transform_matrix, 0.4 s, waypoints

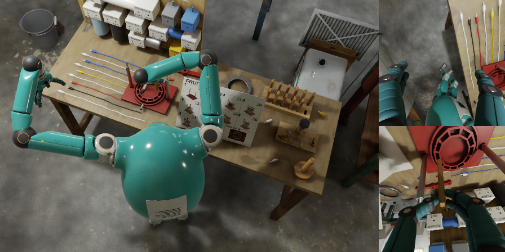R 439 -26 232, 49 -28 -82, 56 83 5, 6, tips 0 -11 145, 12 11 146, -12 11 146. L 361 470 315, 1 0 -100, 64 -77 1, 126, tips 0 75 145, 12 -74 147, -12 -74 147. Base. Camera -593 0 1771, 43 -9 -90, -15 -99 3
right matrix: -0.663 0.562 0.494 0.439 0.489 0.825 -0.283 -0.026 -0.566 0.054 -0.822 0.232; gripper: 0.006; thumb: 0.000 -0.011 0.145; index: 0.012 0.011 0.146; middle: -0.012 0.011 0.146
left matrix: 0.766 0.642 0.012 0.361 0.642 -0.766 -0.002 0.470 0.008 0.009 -1.000 0.315; gripper: 0.126; thumb: 0.000 0.075 0.145; index: 0.012 -0.074 0.147; middle: -0.012 -0.074 0.147
base: 0.000 0.000 0.000

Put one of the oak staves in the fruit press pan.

right matrix: -0.720 0.469 0.512 0.437 0.377 0.883 -0.280 -0.024 -0.583 -0.009 -0.812 0.189; gripper: 0.000; thumb: 0.000 0.015 0.130; index: 0.012 -0.011 0.134; middle: -0.012 -0.011 0.134
left matrix: 0.766 0.643 0.013 0.361 0.643 -0.766 -0.002 0.469 0.009 0.010 -1.000 0.315
